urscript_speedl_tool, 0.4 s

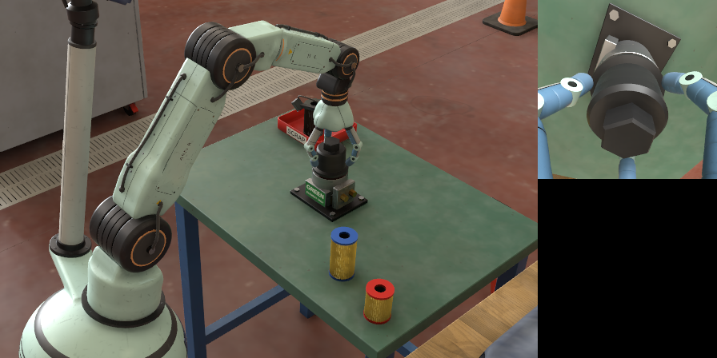R 148 1005 1515, 0 100 0, 83 0 55, 75, tips 0 -45 146, 40 22 146, -39 22 146. Base. Camera 1131, 0 58 82, 100 0 0

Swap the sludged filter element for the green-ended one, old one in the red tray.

speedl(in_tool([0.000, 0.000, 0.000, 0.00, 0.00, -2.10]), a=5)
rq_move(120)
set_thumb([0.000, 0.000, 0.000])
set_index([0.000, 0.000, 0.000])
set_middle([0.000, 0.000, 0.000])
set_base([0.000, 0.000, 0.000])
